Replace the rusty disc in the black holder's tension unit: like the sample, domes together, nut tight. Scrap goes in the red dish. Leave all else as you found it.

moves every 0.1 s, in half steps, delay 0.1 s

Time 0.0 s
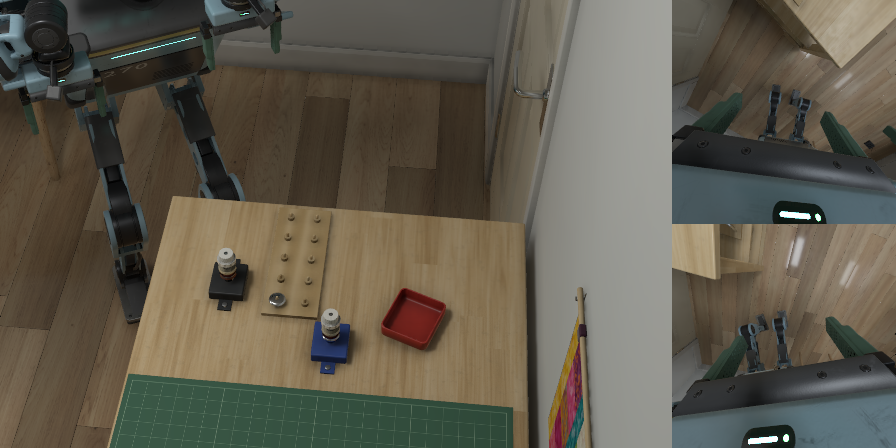C549 R382849610500600500408500461110e309820606 L459830633500600500408500462110e513807677

hold
B502502498
B509507494
B518513487
B526519481
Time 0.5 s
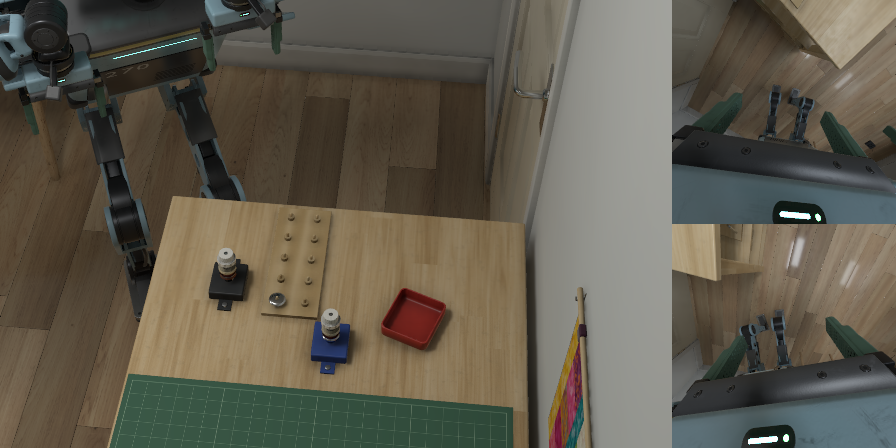C549 R383848610501600500407500463110e310820605 L460830631500600499407500463110e514807676

B533524475
B539528471
B543531468
B546533467
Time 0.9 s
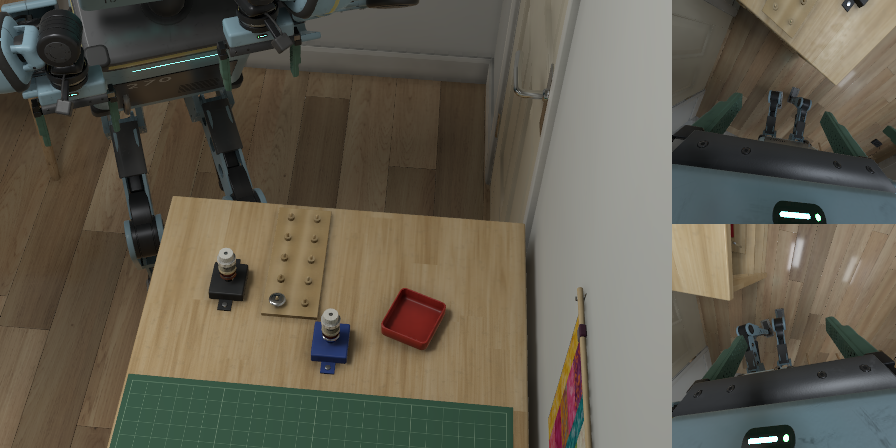C549 R391849599501600500404500471110e318820601 L470830613500600499404500472110e529807652

B546533467
B545532467
B542530469
B537526473
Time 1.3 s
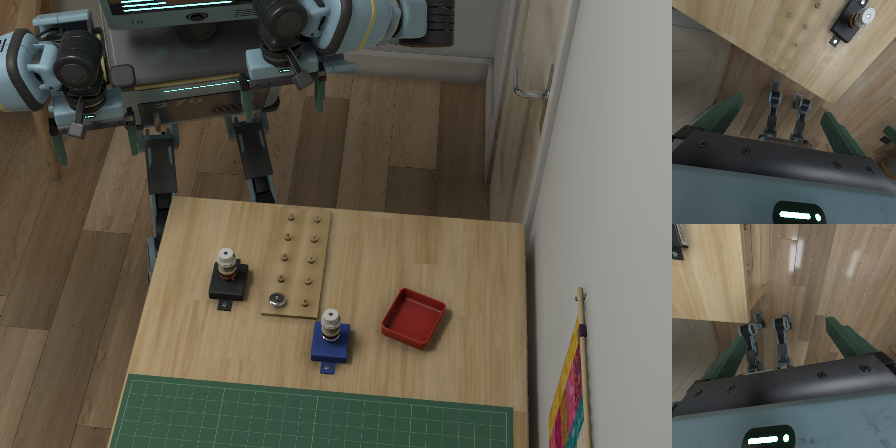C549 R399849588500600500402500480110e325820597 L479830595500600500402500480110e539807632

B530522477
B522517483
B514511489
B506504495
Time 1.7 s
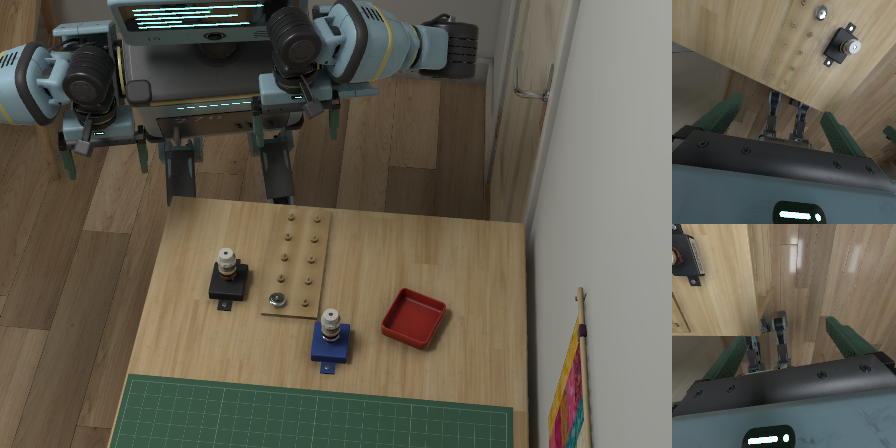C549 R404849579500600500401500486110e332820593 L484830581499600500401499487110e548807610

hold
hold
hold
hold
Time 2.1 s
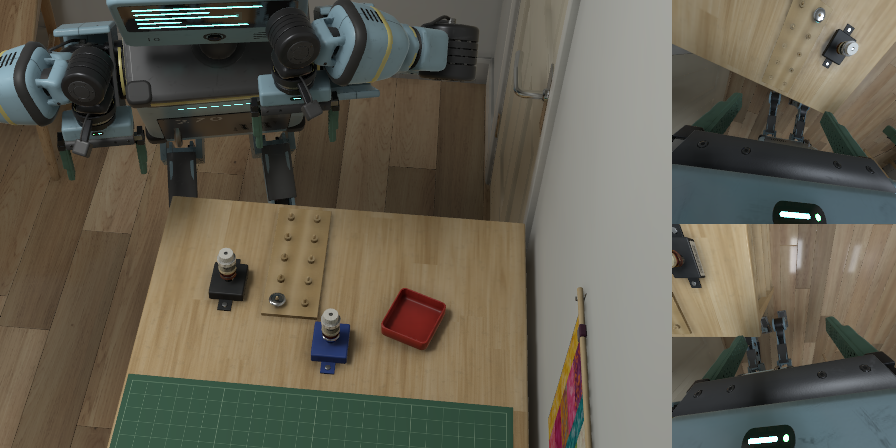C549 R403849579500600500401500486110e332820593 L483830581500600500401500487110e547807610

hold
hold
hold
L491510489500494500460
L478520475500488500460
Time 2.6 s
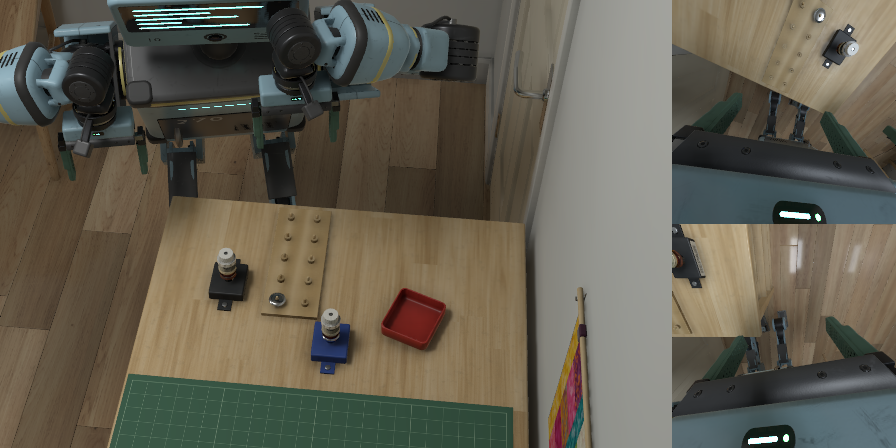C549 R404849579500600500401500486110e332820593 L484830581500600500401500487110e547807610

L460534459500482500460
L451544451500476500460
L446548442500472500460
L444550440500470500500e446508469
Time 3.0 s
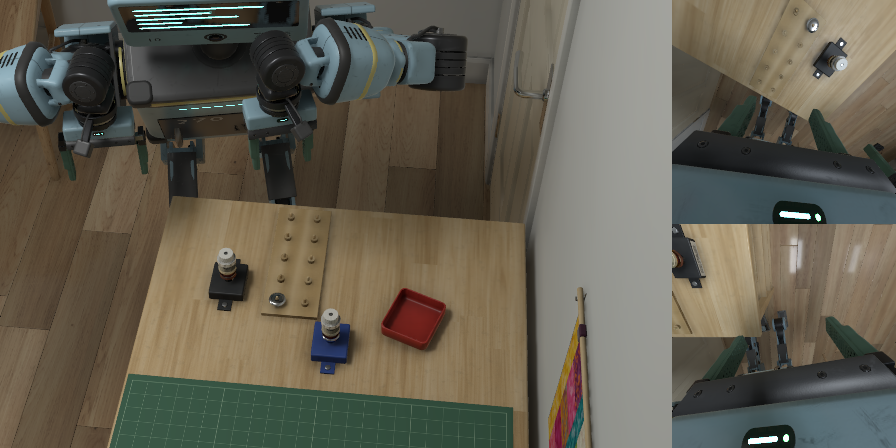C549 R404849579500600500401500486110e332820593 L476837573500600500404500474067e541809605

L442552440500470500500
L442552438498470500500
L444550440498470500500
L446546442500472500500
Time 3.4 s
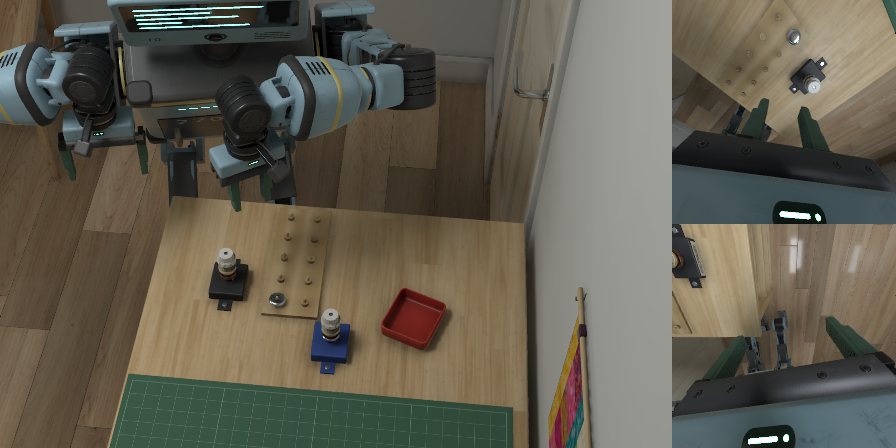C549 R404849579500600500401500486110e332820593 L463848560500600500412500453042e528812597

L455540453500476500500
L468530466498482500500
L483520483
L494514496
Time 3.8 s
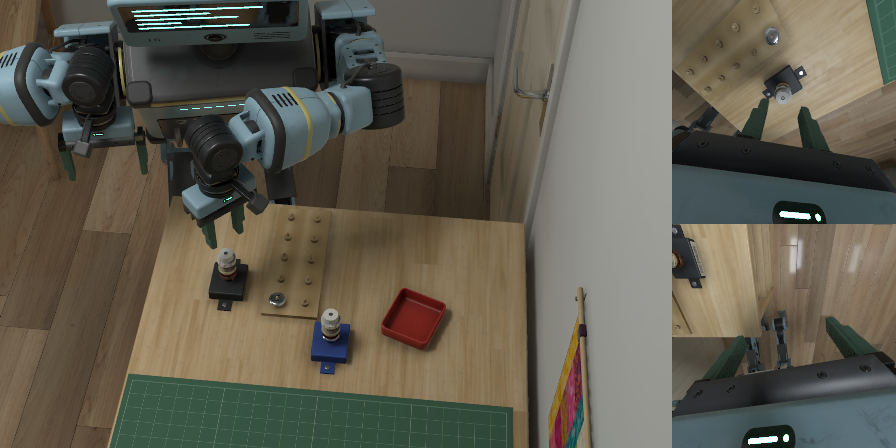C549 R404849579500600500401500486110e332820593 L453857549500600500422500437042e515816592

L500510500
L502506500
hold
L500500500
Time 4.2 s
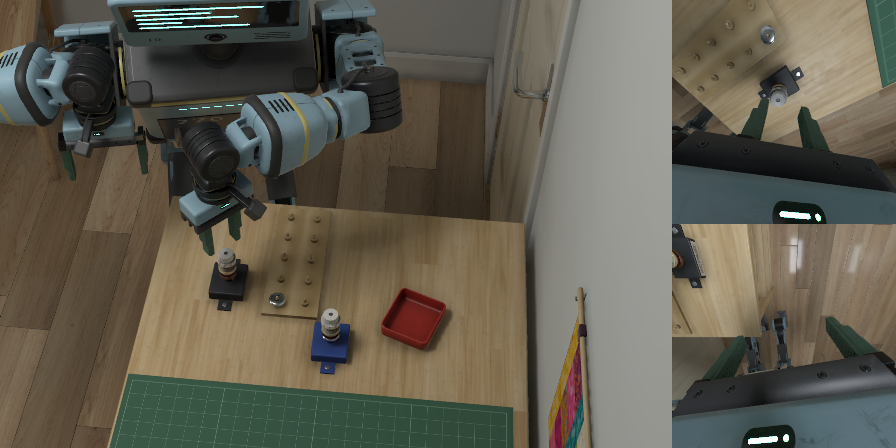C549 R404849579500600500401500486110e332820593 L453859549500600500422500437042e515817592

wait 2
L501518508
L503536514
L503546512e516510497
L501544508
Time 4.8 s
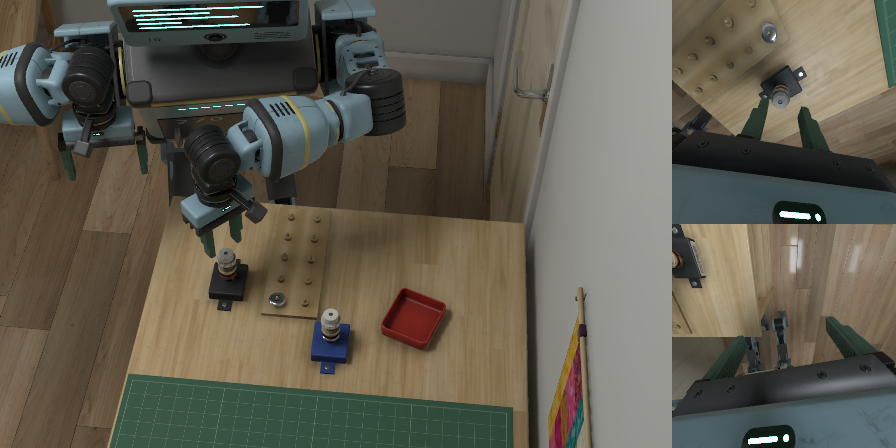C549 R404849579500600500401500486110e332820593 L453864551500600500422500437042e518819591

L500528504
L500512500
L500504500
hold
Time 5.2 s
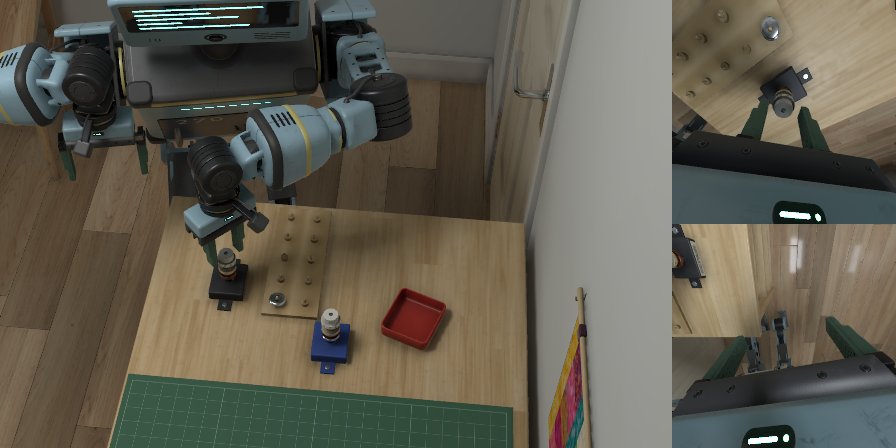C549 R404849579500600500401500486110e332820593 L453869551500600500422500437042e519820591

hold
L500500500500498500460
L500500500500498500460
L500500500500500500460
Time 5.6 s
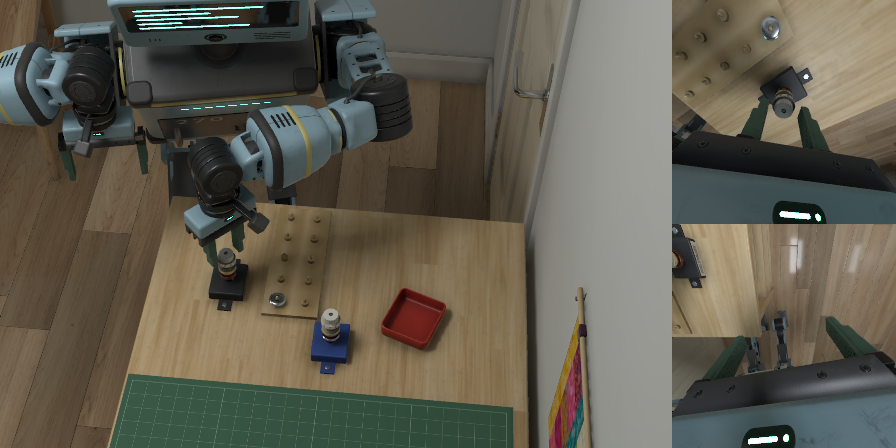C549 R404849579500600500401500486110e332820593 L454869551500600500423500436035e519820591

L500498500500500500472
hold
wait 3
L500498498500476500500
L500498498500448500500
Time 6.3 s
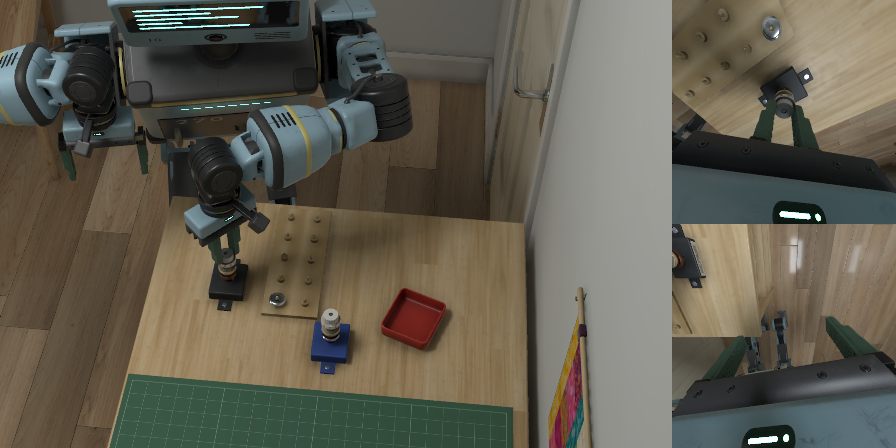C549 R404849579500600500401500486110e332820593 L454869552500600500423500436023e519820591

L498498498500418500500
L500498498500394500500e493474512
L500498500500382500500
L500498500500386498500
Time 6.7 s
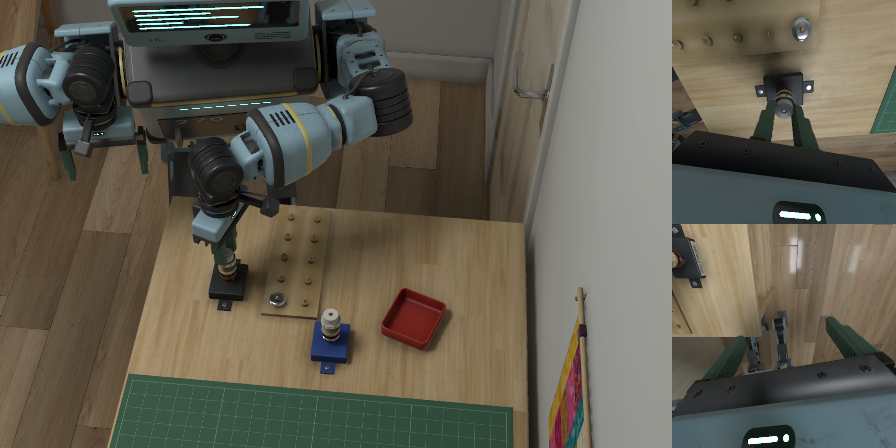C549 R404849579500600500401500486110e332820593 L454869551500600500469500405023e519817592

L500498500500408498500e496496502
L500498500500432498500
L500498500500462500500
hold
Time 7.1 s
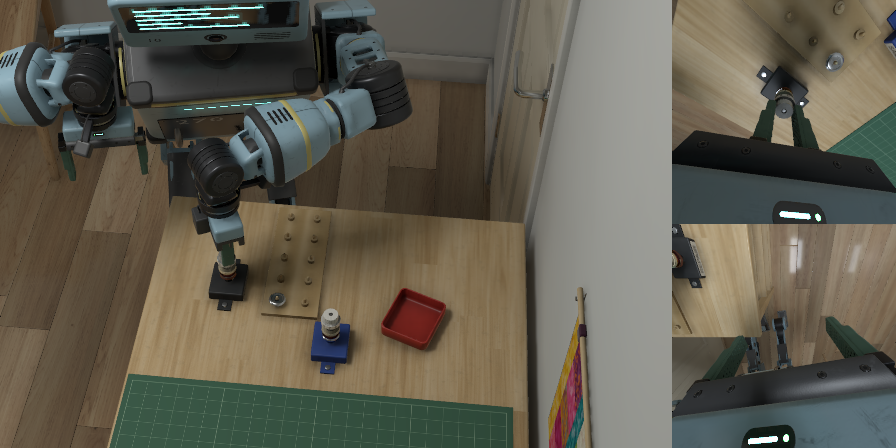C549 R404849579500600500401500486110e332820593 L454869551500600501538501407023e518815593

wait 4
L498496502
hold
hold
L500496502500500500510
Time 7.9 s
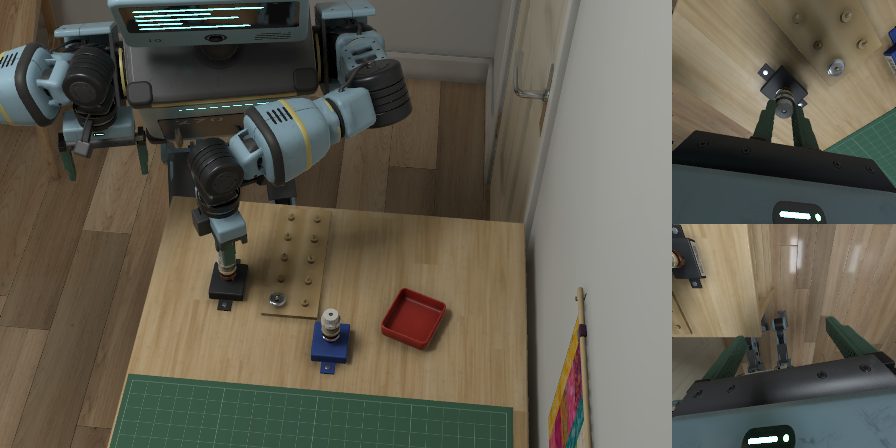C549 R404849579500600500401500486110e332820593 L454869551500600500543500410023e518815593

L500496502500500500503
L507498508e514506499
L525502522e538512500
L531502520e540514501
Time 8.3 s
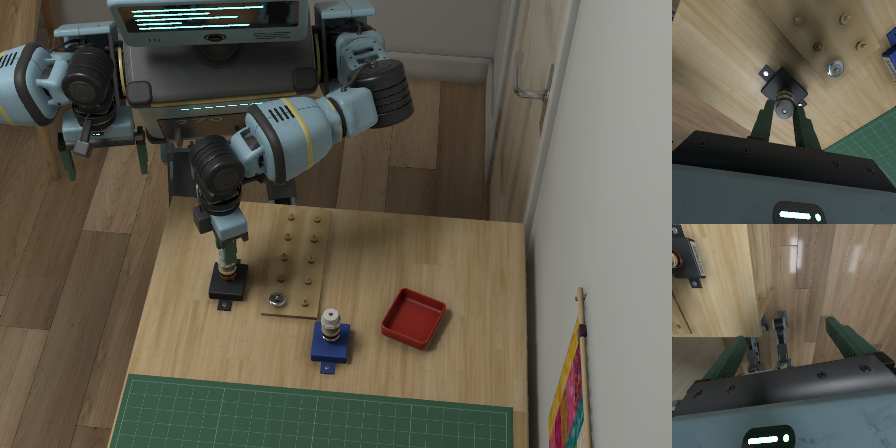C549 R404849579500600500401500487110e332820593 L456869553500600500543500410028e521816593

L524502502
L494502476
L450502463
L436504472
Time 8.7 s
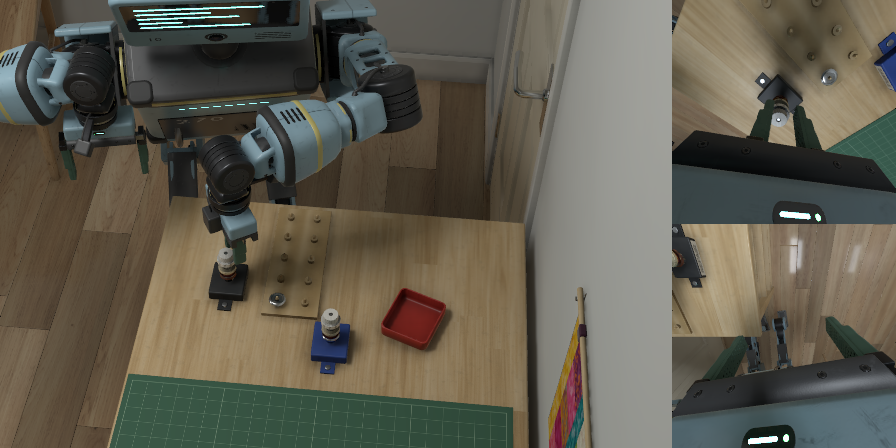C549 R404848579500600500401500486110e332820593 L456869552500600501542501409029e522818593

L458504491
L503502520
L550496537
L564496530
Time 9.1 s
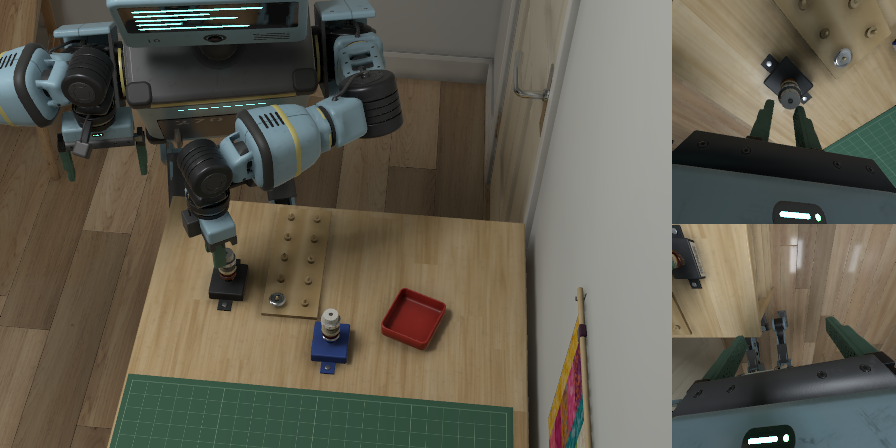C549 R403849579500600500401500487110e332820593 L451869551500600500543500410029e515818591

L542496509
L497498480
L450502463
L436504472
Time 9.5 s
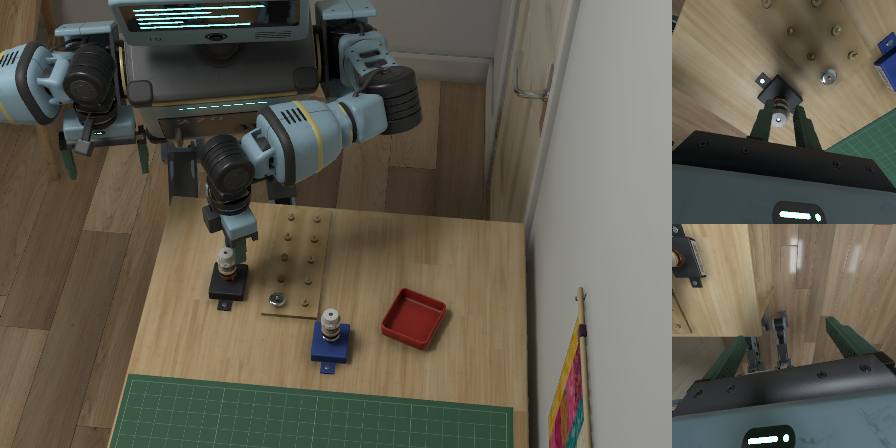C549 R404848579500600500401500486110e332820593 L456868552500600501542501409029e523818593

L460504493
L503502520e515486509
L550496537
L564496530
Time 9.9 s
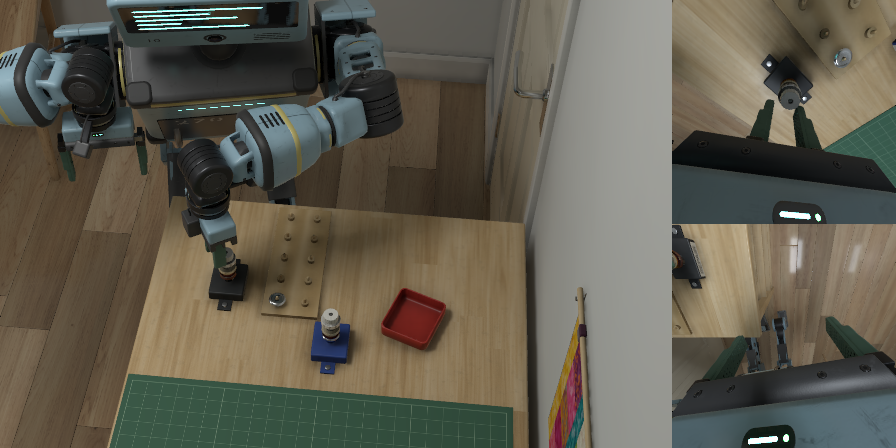C549 R403849579500600500401500487110e332820593 L451869551500600500543500410029e515818591

L540496509
L497498480
L450502463
L436502472
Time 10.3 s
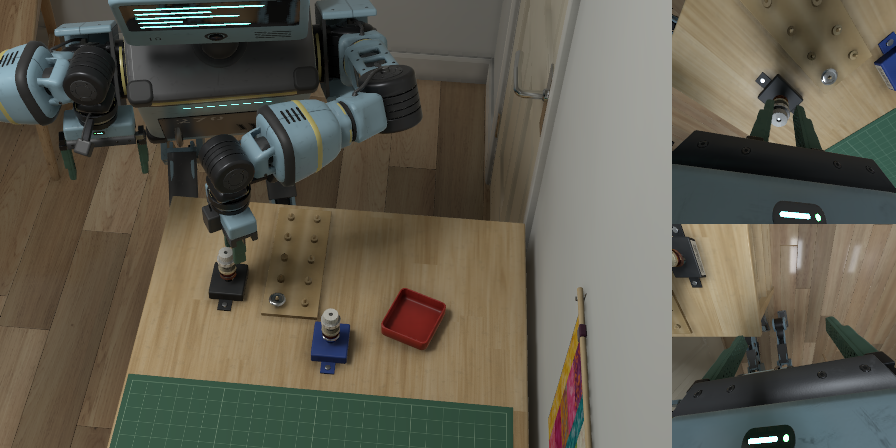C549 R404848579500600500401500486110e332820593 L456868552500600501542501409028e522818593

L458502491
L503502520
L550498537
L564496530
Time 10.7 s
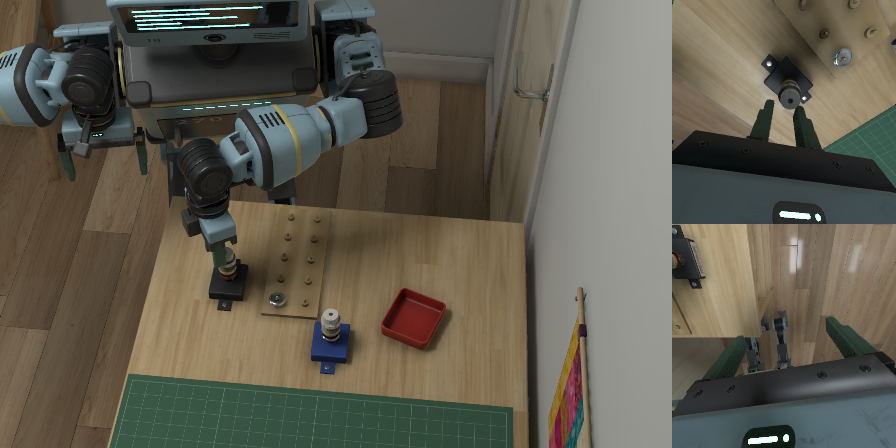C549 R403849579500600500401500487110e332820593 L451869551500600500543500410029e515819591

L542498509
L497498480e486498499
L448502463
L436500472
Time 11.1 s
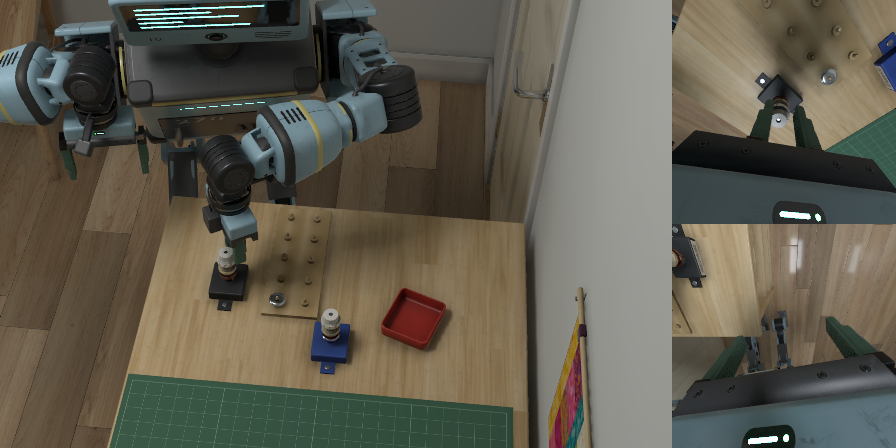C549 R404849579500600500401500486110e332820593 L456868552500600501542501409029e522818593

L460500493
L503500520
L550498537
L564498530
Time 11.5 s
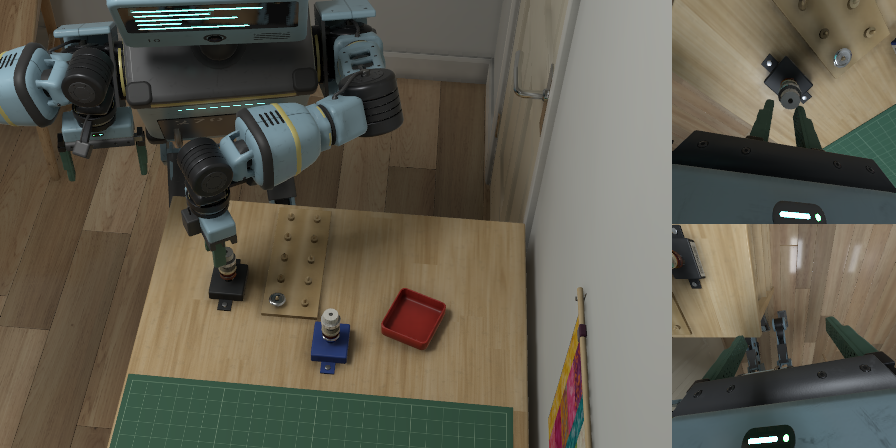C549 R403849578500600500401500487110e332820593 L453869552500600500543500410028e519817592

L542498509
L497498480
L450502463
L436502472
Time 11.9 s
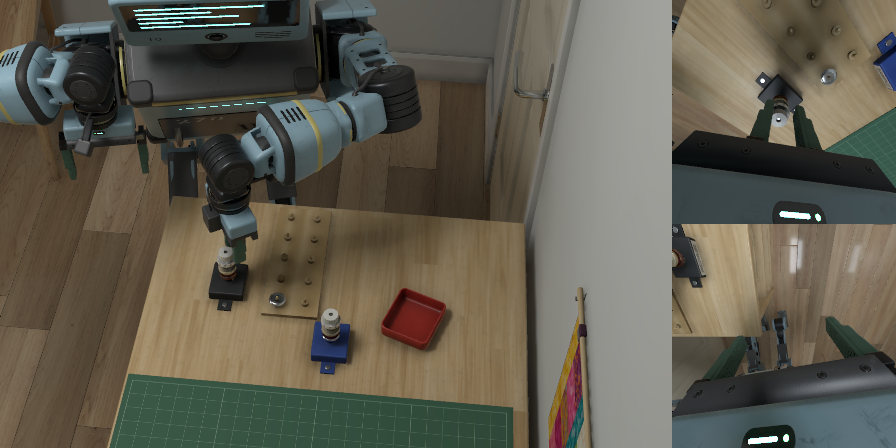C549 R404848579500600500401500486110e332820593 L456868552500600501542501409029e522818593

L458502493
L495502514
L527498516
L534498508
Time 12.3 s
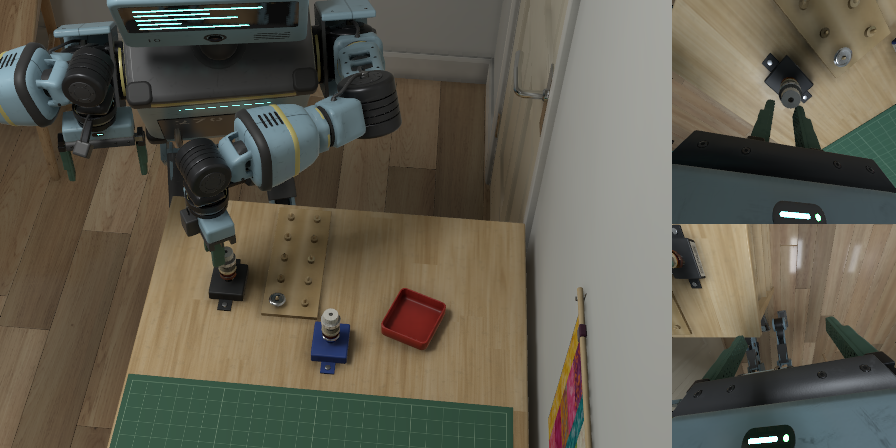C549 R404849579500600500401500486110e332820593 L450868551500600500543500410027e514819591

L518500507500500500473
L504500500
hold
hold
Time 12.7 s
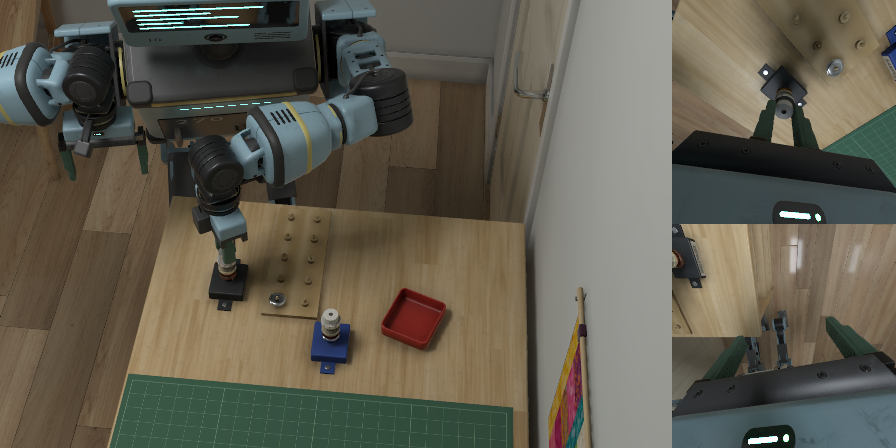C549 R404849579500600500401500486110e332820593 L454868551500600500543500410023e519818592

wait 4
L500502500
hold
hold
L498502500500476500500e496490504
L498502500500450500500
L498500500500422500500
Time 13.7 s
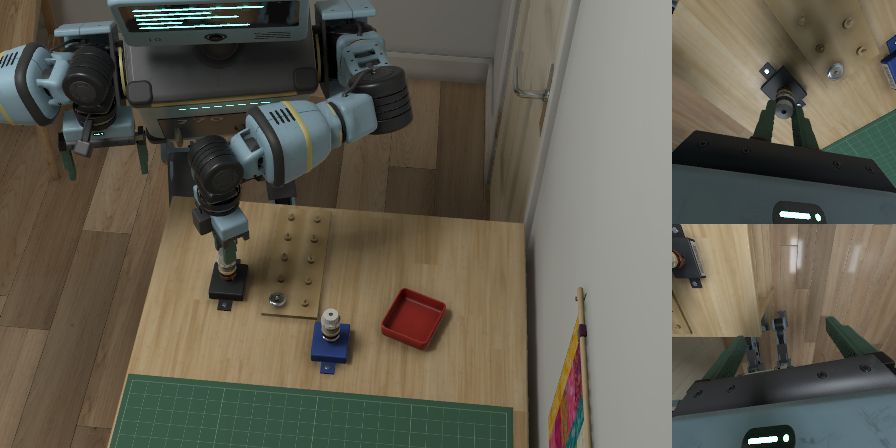C549 R404849579500600500401500486110e332820593 L454868551500600500558500419023e518817592

L500500500500402500500
L500500500500392498500e489474513
L498498500500390498500
L498498498498388500500
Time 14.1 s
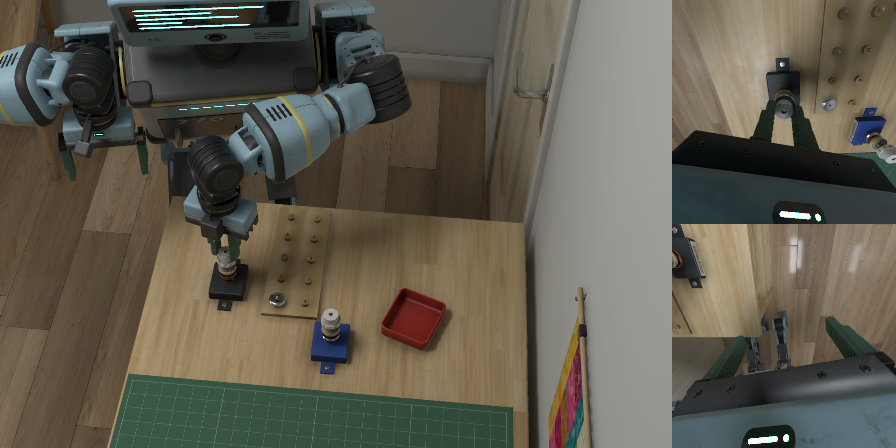C549 R404849579500600500401500487110e332820593 L454868551500600501596500473023e517813594

L500498500498388500500
L500498500498390500500e485470517
L498498500500390500500
L498496500500390500500
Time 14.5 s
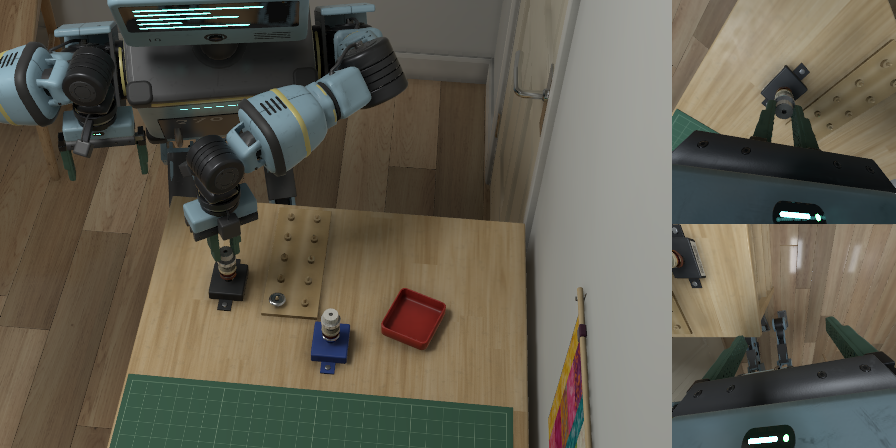C549 R404849579500600500401500486110e332820593 L454868551500600500584500554023e515807597

L500496500500388500500
L500498500500390498500
L500500500500394498500
L500498500498412500500e489488509
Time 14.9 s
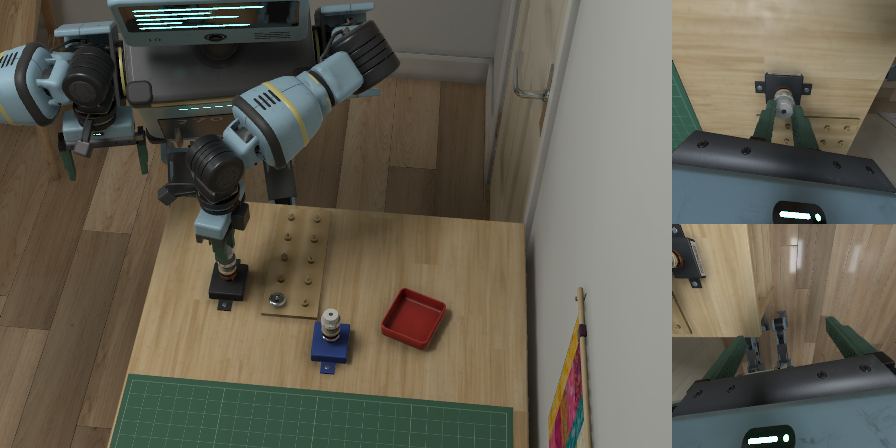C549 R404849579500600500401500486110e332820593 L454868551500600500517500599023e511802601

L500498500500438500500
L500498500500466500500
hold
hold
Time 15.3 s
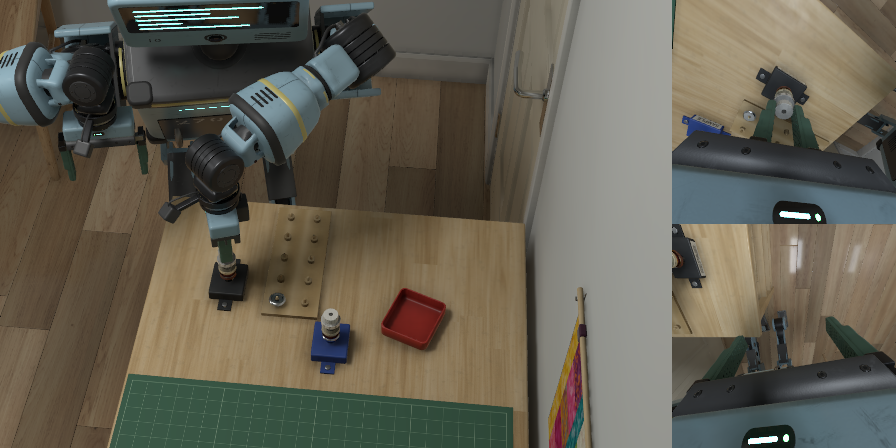C549 R404849579500600500401500486110e332820593 L454867551500600500477500597023e509800603

L500482500e508504495
L502464500e512504495
L510464501500504500500e518506495
L516476501502510500500e526512494
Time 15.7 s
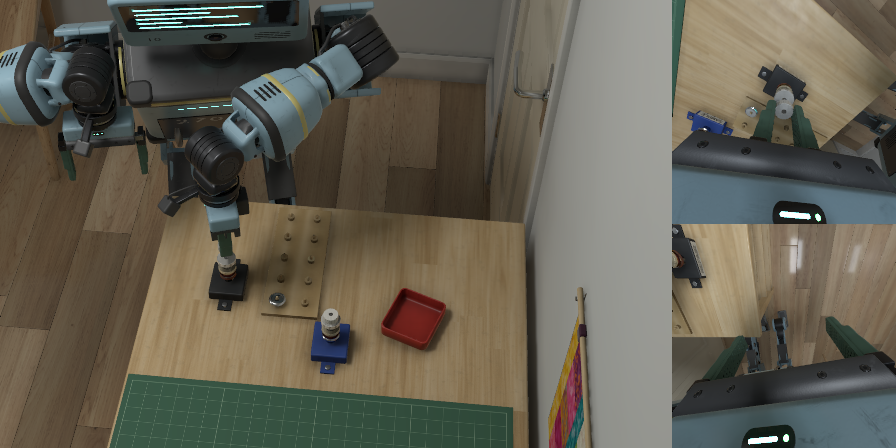C549 R404849579500600500401500486110e332820593 L454862551500600500478500598023e510800602

L524486500502524500500e537522486
L534494500500542500500e551536479
L552500499500560500500e570552476
L570500498500574500500e577548485
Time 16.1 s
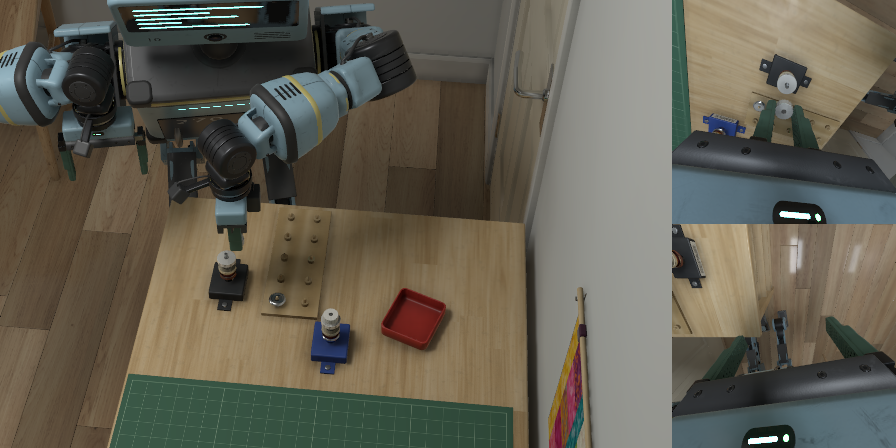C549 R404849579500600500401500486110e332820593 L460860552500600500503500600023e519805600

L578500499500582500500
L580500501502586500500
L572506503502584500500
L558510502500578500500
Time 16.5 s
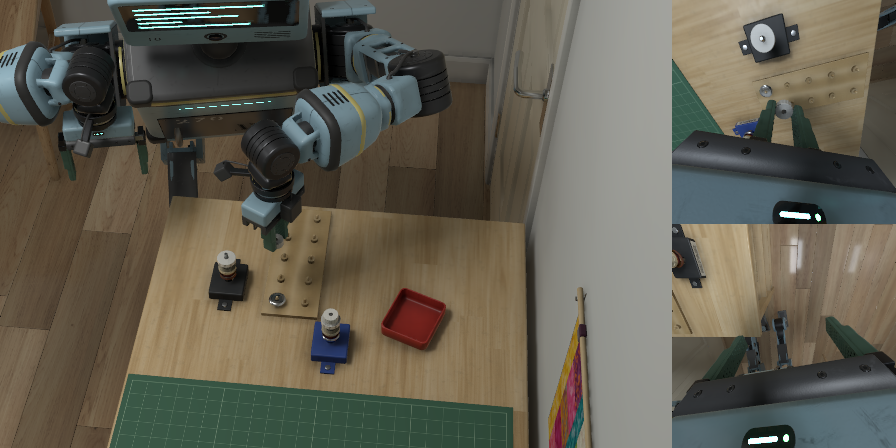C549 R404849579500600500401500486110e332820593 L477860551500600500560500580023e535814598

L542512501500560500500
L526514500500540500500
L520526499500518500500
L522542501
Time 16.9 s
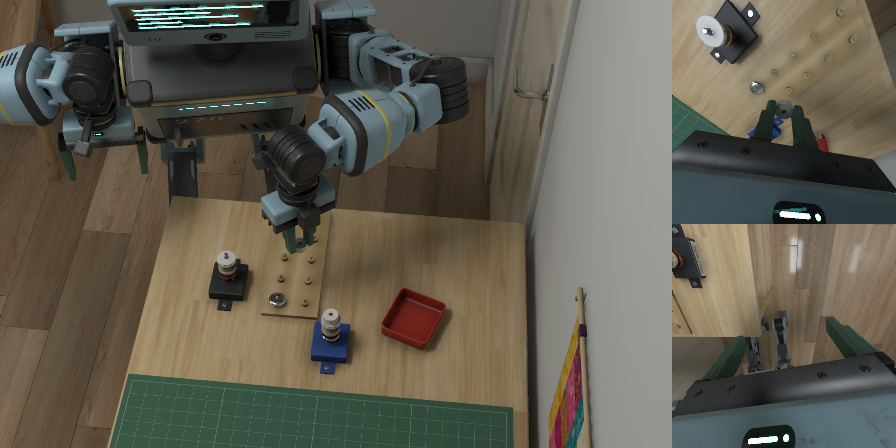C549 R404849579500600500401500486110e332820593 L485863551500600500586500550023e544819600

L516558501
L508566501500500500500
L502560500
L500550500e506518496
